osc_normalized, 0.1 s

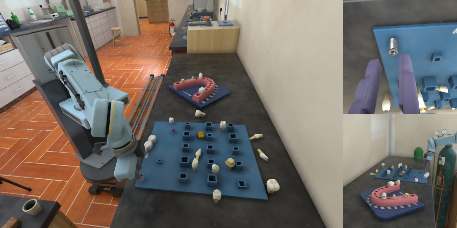R 731 -198 62, 14 12 -98, -64 77 0, 23. Camera 1017 -368 491, -51 61 -61, 79 61 -6

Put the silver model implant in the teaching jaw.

[0.005, 0.005, -0.034, 0.000, 0.000, 0.000, 0.37]
